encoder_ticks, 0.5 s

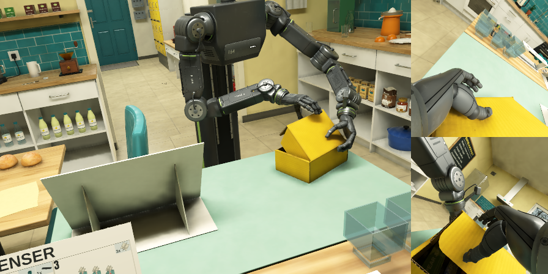R joints -3 8 -51 113 -53 -53 56, 433 39 175, 59 9 -80, 79 12 60, 72, tips 12 -3 104, 18 82 106, 4 82 105, -11 82 102, -24 82 89. L joints 42 31 -68 73 94 -28 51, 547 25 109, -19 -91 -37, -86 -3 50, 44, tips 13 -11 104, 17 -68 105, 4 -68 105, -11 -68 102, -23 -70 92. Torso joints 807. Base. Camera 1196 -939 636, -77 51 -39, 58 80 -11
2016,2136,1468,3334,1444,1445,2687,72,12,-3,104,18,82,106,4,82,105,-11,82,102,-24,82,89,2524,2397,1271,2874,3115,1728,2629,44,13,-11,104,17,-68,105,4,-68,105,-11,-68,102,-23,-70,92,807,0,0,2048

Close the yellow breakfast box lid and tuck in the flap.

1971,2161,1423,3272,1122,1491,2960,81,12,-11,103,18,89,105,4,90,105,-11,90,102,-24,88,86,2524,2398,1271,2875,3115,1729,2630,45,11,-10,104,17,-67,105,4,-68,105,-11,-68,102,-23,-71,92,807,0,0,2048
